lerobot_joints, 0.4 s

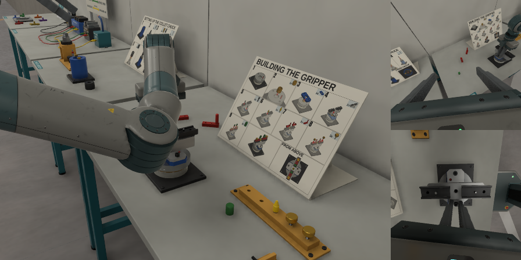R joints 64 24 -62 100 -112 109 165, 601 -107 891, 0 0 -100, -99 15 0, 16. L joints 54 71 -8 144 -94 93 40, 481 331 1194, 71 -24 -66, -36 -93 -4, 128. Torso joints 700. Base. Camera 229 -941 1353, 45 78 -43, 87 -50 0
{"right_j1.pos": 64.0, "right_j2.pos": 24.3, "right_j3.pos": -61.9, "right_j4.pos": 99.8, "right_j5.pos": -111.7, "right_j6.pos": 109.0, "right_j7.pos": 164.7, "right_grip.pos": 13, "left_j1.pos": 53.7, "left_j2.pos": 70.6, "left_j3.pos": -7.7, "left_j4.pos": 144.1, "left_j5.pos": -94.2, "left_j6.pos": 93.4, "left_j7.pos": 40.1, "left_grip.pos": 100, "t1.pos": 700.2, "forward.pos": 0.0, "left.pos": 0.0, "turn_left.pos": 0.0}

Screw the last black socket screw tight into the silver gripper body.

{"right_j1.pos": 68.4, "right_j2.pos": 26.1, "right_j3.pos": -68.5, "right_j4.pos": 99.8, "right_j5.pos": -107.7, "right_j6.pos": 104.0, "right_j7.pos": 145.7, "right_grip.pos": 13, "left_j1.pos": 53.5, "left_j2.pos": 70.7, "left_j3.pos": -7.6, "left_j4.pos": 144.2, "left_j5.pos": -94.2, "left_j6.pos": 93.3, "left_j7.pos": 40.1, "left_grip.pos": 100, "t1.pos": 700.8, "forward.pos": 0.0, "left.pos": 0.0, "turn_left.pos": 0.0}
